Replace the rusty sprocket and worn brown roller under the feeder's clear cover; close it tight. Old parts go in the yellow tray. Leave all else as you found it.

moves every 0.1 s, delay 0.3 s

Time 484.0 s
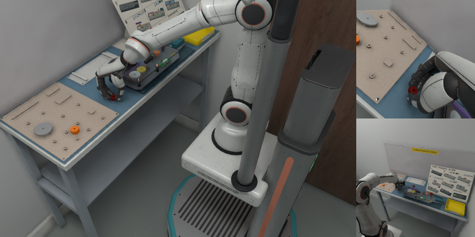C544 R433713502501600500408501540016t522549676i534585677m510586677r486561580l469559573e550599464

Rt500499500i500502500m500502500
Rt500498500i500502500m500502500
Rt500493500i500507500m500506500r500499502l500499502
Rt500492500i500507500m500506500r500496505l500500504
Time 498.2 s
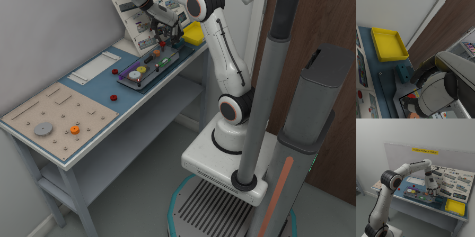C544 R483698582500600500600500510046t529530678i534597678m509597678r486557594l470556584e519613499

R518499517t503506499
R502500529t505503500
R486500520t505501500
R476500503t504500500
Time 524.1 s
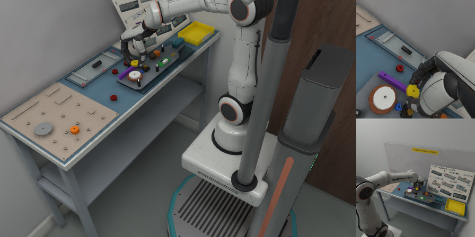C544 R450704549501600500417501556030t521541676i534591678m509592677r486560580l469560572e547599468

Rt500499500i500503500m500503500
Rt500498500i500503500m500503500
Rt500495500i500506500m500505500r500500504l501497503
Rt500496500r500498505l500498504
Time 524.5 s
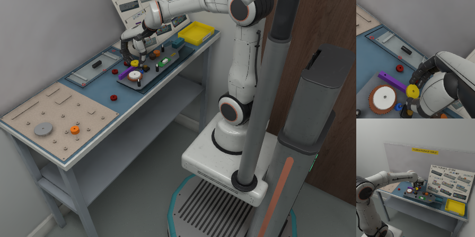C544 R450704549501600500417501556034t521538676i534593678m509594678r486560580l469560572e547599468

Rr500496506l501497508
Rr500498507l501499505
R501497500
R501491500r500500506l501500502
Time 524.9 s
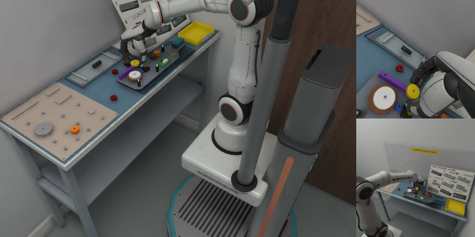C544 R450704549501600500417501556044t521534676i534599678m509599678r486559584l469557576e547599468

R501485499r500500503l500500502
R500482499r500500503l500500502
R500480500r500500502l500500503
R500481500
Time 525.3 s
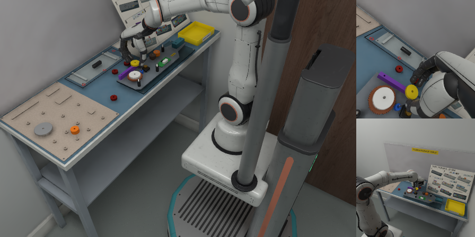C544 R450702549501600500417501556045t521534676i534600678m509599678r486557591l470556581e547599467

R501488500
R500494500l501499501
hold
hold
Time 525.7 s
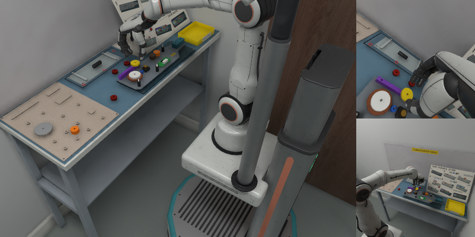C544 R450694549501600500417501556045t521534676i534600678m509599678r486557593l469556584e549599465

R501500500
hold
hold
R501500500
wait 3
Rt500498501i499502501m500499500
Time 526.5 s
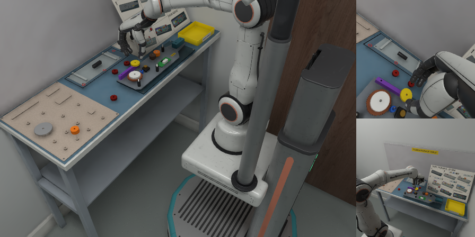C544 R450694549501600500417501556045t521534676i534600678m509599678r486557594l470555585e550599465

Rt500488502i497514503m499489495
Rt500471503i495531503m498473470
Rt501460500i492537500m499464443
Rt501463496i492534495m501476440
Ri493519495m501493464
Ri496508497m501498487
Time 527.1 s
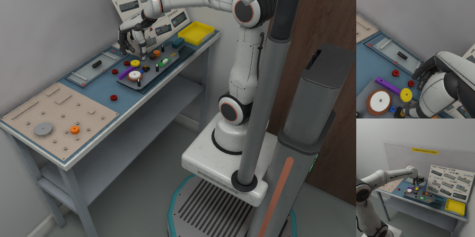C544 R450694549501600500417501556065t521514680i530622682m507578659r486557594l470555585e550599465

Rm501500493
hold
hold
R501500498500497500500t500511502i499489502
